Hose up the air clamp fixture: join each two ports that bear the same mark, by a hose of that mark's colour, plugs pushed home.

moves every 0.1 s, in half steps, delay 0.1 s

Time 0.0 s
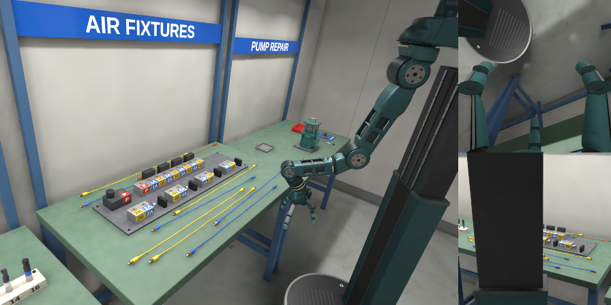C524 R595689507500600500401500512148t500416653i573542653m427542653e638604502

hold
R498498498501500504500t500506500i495497500m505497500
R495492495502502512500t500512500i490494500m510494500
R492484489501504518500i490494500m510494500
R492476485500504524500t500509500i491495500m509495500
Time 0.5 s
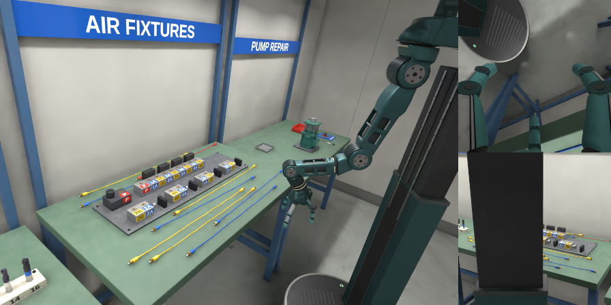C524 R594688507495600501401495513135t500424653i566538653m434538653e640605502

R492466485500506530500t500506500i491495500m509495500
R493456481501506532500t500505500i491495500m509495500
R493446479501506532500t500505500i491495500m509495500
R495440479498506531500t500507500i491495500m509495500
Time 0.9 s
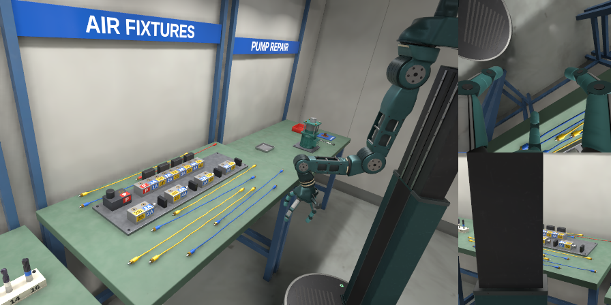C524 R592680503474597501405474517113t500433653i555532653m445532653e653606500

R495438479496506529500t500508500i491495500m510495500
R495440477496506527500t500508500i490494500m510494500
R494442473498506525500t500508500i490494500m510494500
R493444467495506523500t500508500i490494500m510494500
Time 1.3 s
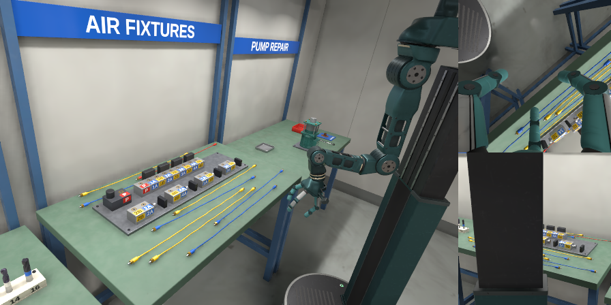C524 R590667498455589501413456522090t500442653i544526653m456526653e666606499

R490446461495508519500t500508500i490494500m510494500
R488450457494508513500t500508500i489494500m511494500
R489454453491506509500t500511500i489494500m511494500
R493456451491506509500t500512500i489494500m511494500
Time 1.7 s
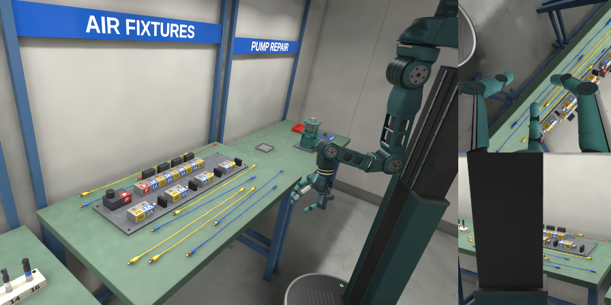C524 R588655490445584501420447528066t500451653i533519653m468519653e671605501

R501458449489508508500t500512500i489493500m511493500
R507458448489508506500t500513499i489493499m511493499
R511462448486506504500t500513499i494497499m506497499
R512464446486506504500t500513500i495497500m505497500
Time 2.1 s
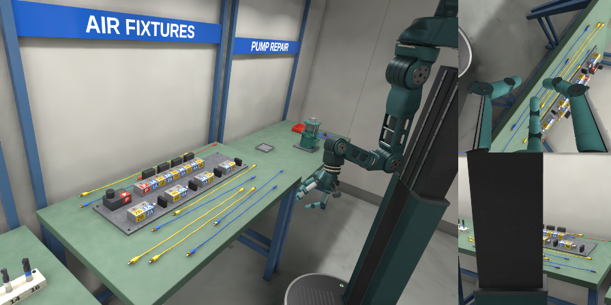C524 R589646479441581498424446537036t500467653i520512653m480511653e672605503

R516468445484506502500t500512500i496498500m503498500
R520472443484506500500t500501500i498499500
R522474442482506499500t500503498i492495497m508495497
R524476442482506499500t500503500i499499500m501499500
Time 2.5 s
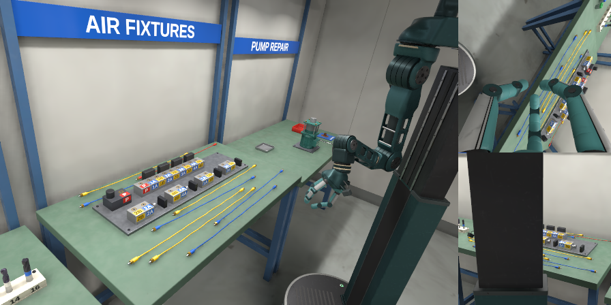C524 R592640467440579492427449546023t500477652i516509653m484509653e672605506

R526478444482506499500t500503500i498499499m502499499
R528480443480506499500t500505499i496498498m504498498
R528482445480506499500t500501501i502501501m498501501
R529484447482506499500t500501500i499500500m501500500
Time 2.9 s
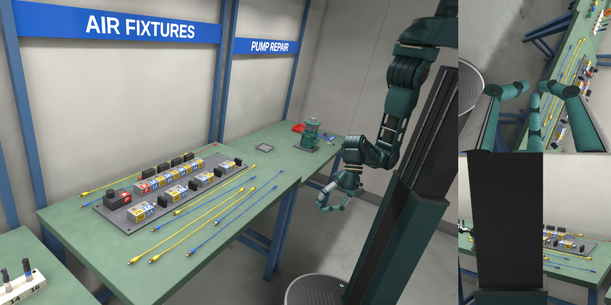C524 R598635455440578484429457556014t500482651i512507651m488507651e671605509

R525486452482506499500t500503499i497498499m503498499
R522488458484504498500t500501500i502501501m498501501
R518490469488502498500m497502501
R513494478492502499500
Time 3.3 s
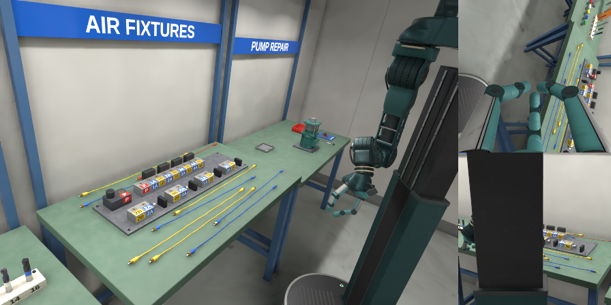C524 R603632445440577477431465563013t500483652i512507651m488507651e671605512

R506496487494500499500
R503500495
R500500500
hold
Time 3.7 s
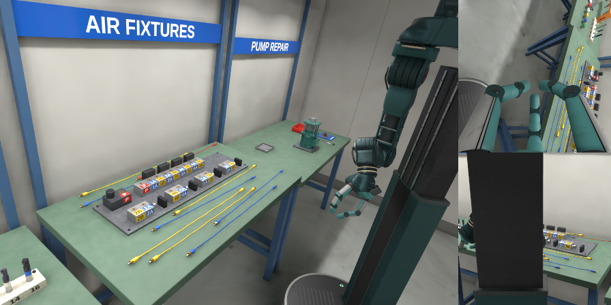C524 R605632443441577475431468565018t500483652i515509652m485509652e670604513

hold
B502500504
B508500513
B517500527
B526501541
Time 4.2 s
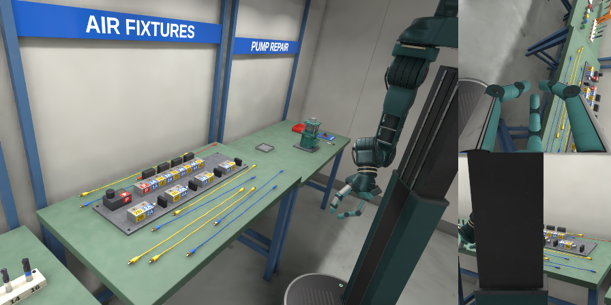C524 R605632442441576474430468564018t500483652i515509652m485509652e669604513

R494502499 B533502554
B539502563
B543503568
B547503575
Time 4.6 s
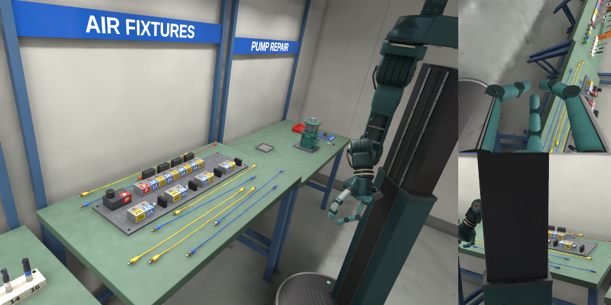C524 R600632433445577466422468553018t500483652i515509652m485509652e654604512

B549504578
B549504578
B548503575
B544503568
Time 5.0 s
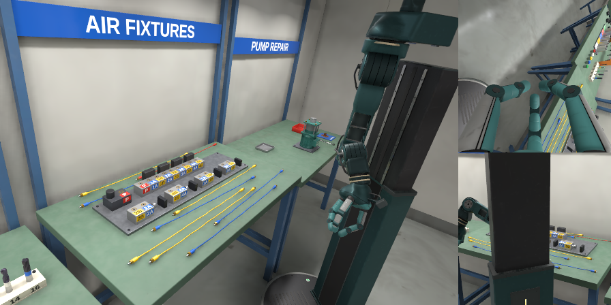C524 R597632418455577454412468534018t500483652i515509652m485509652e631604507

B540503563
B534502555
B527501541
B518501528
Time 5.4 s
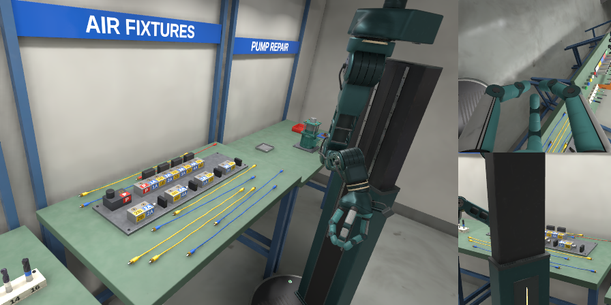C524 R596632404464577447407468517018t500483652i515509652m485509652e613604499

B510501516
R503498504 B504501504
B504501493
B508500483
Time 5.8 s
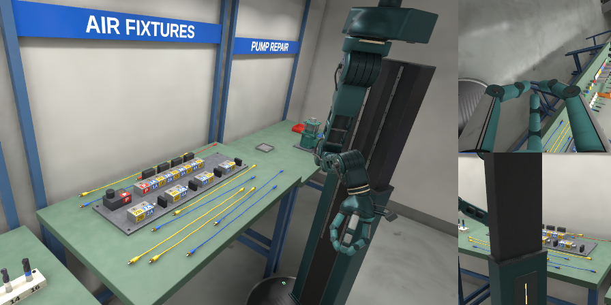C524 R595632400467577445406468512018t500483652i515509652m485509652e608604495

B515500473
R493502497500502500500 B520500463
B525500454
B529499444
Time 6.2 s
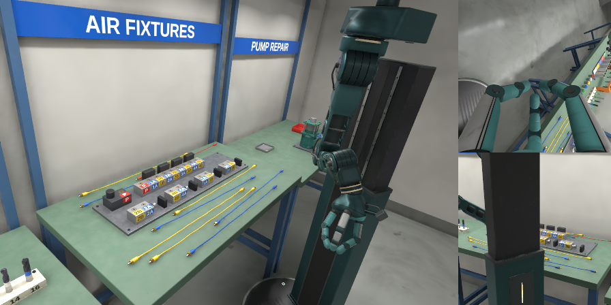C524 R586632400463576447407467518018t500483652i515509652m485509652e604604494

B533498436
R498500502 B536498430
B539497426
R496500501 B542497420
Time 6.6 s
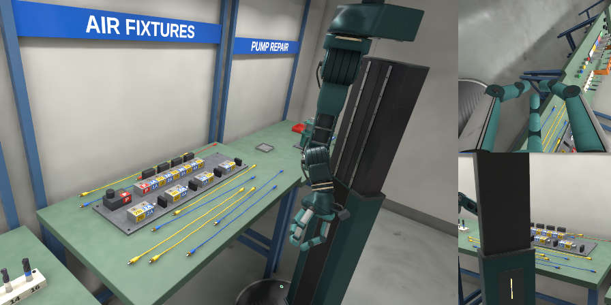C524 R560632402454576454412467534018t500483652i515509652m485509652e593604492

B544496416
B545496415
B546496413
B547496413
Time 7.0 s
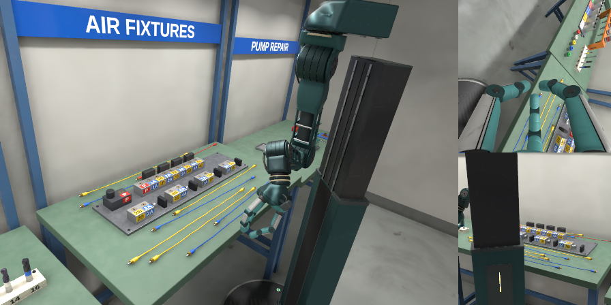C524 R524632412445576466422467553018t500483652i515509652m485509652e579604491

B547496413
B546496415
B544496419
B543496423
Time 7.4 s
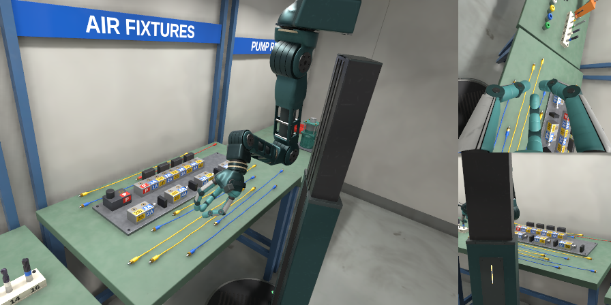C524 R491632431438576481438467571018t500483652i515509652m485509652e563604495

B541496428
B537497434
B533497441
B530498448
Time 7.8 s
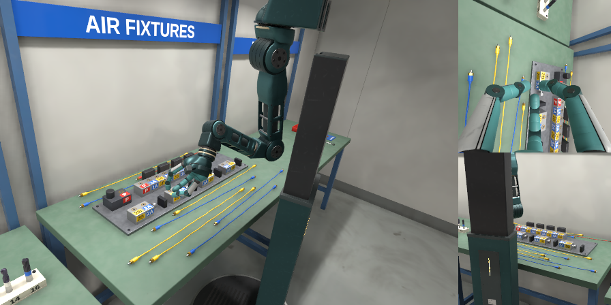C524 R466632454436577495455468583018t500483652i515509652m485509652e551604501

B526498456
B521498464
B516498471
R504500497 B511499480
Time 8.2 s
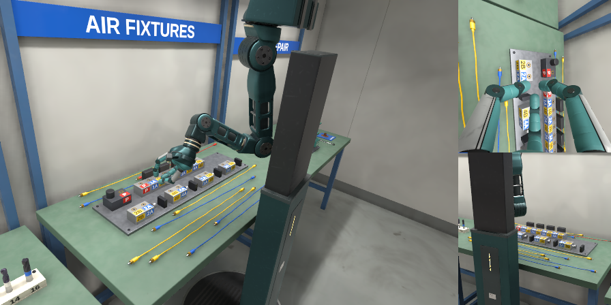C524 R453632472436577504466468588018t500483652i515509652m485509652e543604506

B506499489
R503498495
hold
hold
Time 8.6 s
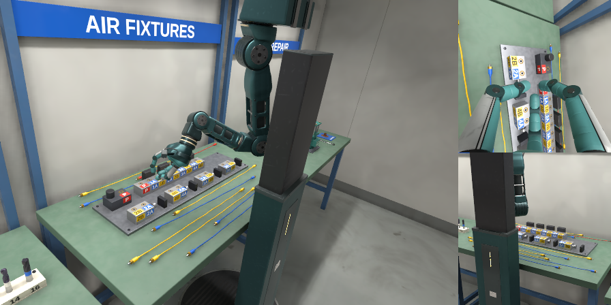C524 R450632477436576506470468590018t500483652i515509652m485509652e541604508

hold
hold
hold
hold
